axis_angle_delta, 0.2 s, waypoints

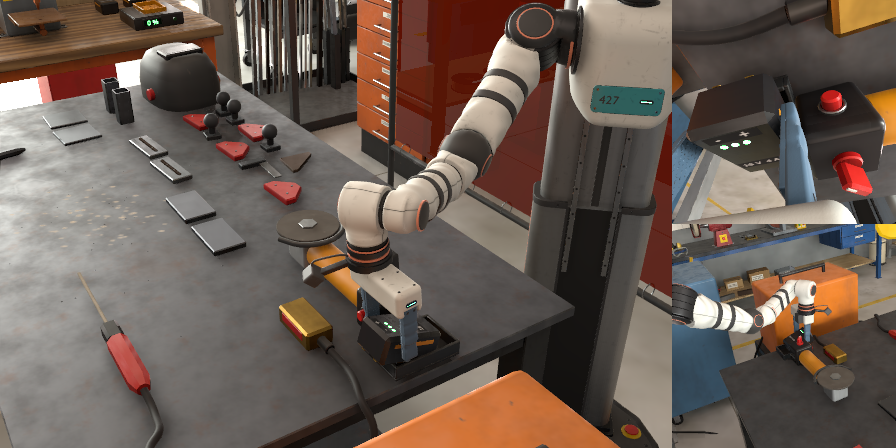R 500 -367 63, -6 7 -100, -70 -71 0, 85. Camera 1432 -191 776, -84 -21 -50, -24 97 -2

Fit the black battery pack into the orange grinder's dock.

position: 0.0 -0.1 -0.1; rotation: 0.03 -1.00 -0.06 0.4; gripper: 8.5
